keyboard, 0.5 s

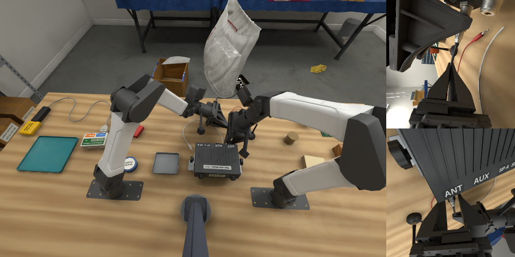R 145 579 333, -36 92 14, -93 -37 5, 28. L 148 580 412, 93 29 -21, -30 96 -2, 4. Camera 634, 0 82 57, 100 0 0

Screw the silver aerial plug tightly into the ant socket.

R> d1 j4 x15 L> x2
